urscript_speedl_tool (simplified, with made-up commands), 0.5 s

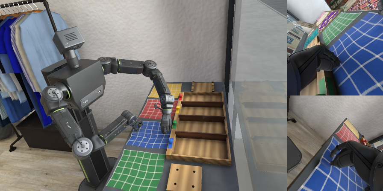R -170 821 1011, 1 100 2, 27 -2 96, 3, tips 10 32 105, 24 48 103, 3 47 103, -8 35 54, -18 33 49. L 8 823 958, 0 100 -2, 27 2 96, 0, tips 13 -40 103, 21 -44 106, 5 -41 104, -8 -34 53, -18 -33 47. Base. Camera 844, -7 49 87, 99 15 0

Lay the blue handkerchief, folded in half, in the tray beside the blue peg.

right: speedl(in_tool([-0.016, -0.002, -0.005, 0.00, 0.00, 0.00]), a=5)
right: rq_move(99)
right: set_thumb([0.005, -0.039, 0.000])
right: set_index([-0.004, 0.041, 0.004])
right: set_middle([0.003, 0.042, 0.004])
right: set_ring([0.000, -0.002, 0.001])
right: set_little([0.002, -0.002, 0.003])
left: speedl(in_tool([0.015, 0.002, -0.008, 0.00, 0.00, 0.00]), a=5)
left: rq_move(128)
left: set_thumb([0.000, 0.041, -0.001])
left: set_index([0.000, -0.042, 0.000])
left: set_middle([-0.001, -0.041, -0.001])
left: set_ring([0.000, 0.000, 0.003])
left: set_little([0.000, 0.001, 0.002])
set_base([0.000, 0.000, 0.000])
